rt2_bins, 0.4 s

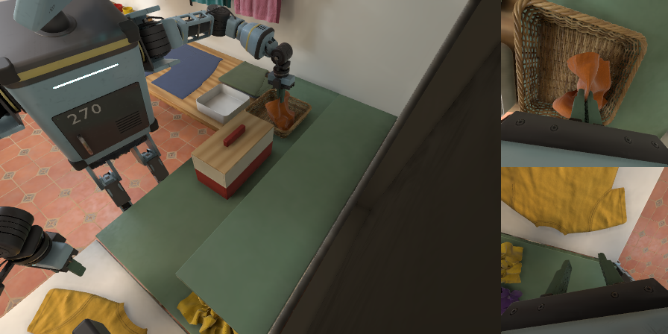R 431 -297 185, 0 0 -100, -79 -61 0, 50. L 278 671 115, 11 1 -99, 98 15 11, 3. Base. Camera 872 -122 817, -44 45 -78, 70 71 1

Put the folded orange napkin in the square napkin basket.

0 128 128 128 128 128 128 138 113 126 112 128 123 128 242 128 128 128
